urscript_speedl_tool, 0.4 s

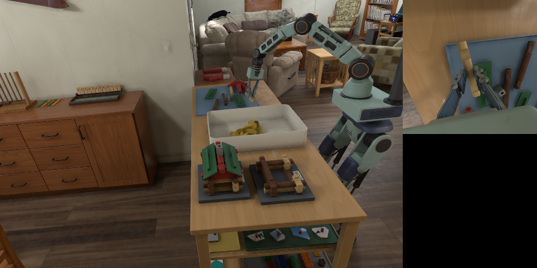R 282 675 1711, -19 98 -2, -96 -19 -18, 23. Base. Camera 764, -4 49 87, 100 9 0

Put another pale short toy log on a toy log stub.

speedl(in_tool([0.251, 0.067, -0.080, 0.03, 0.06, -0.41]), a=5)
rq_move(255)
set_base([0.000, 0.000, 0.000])
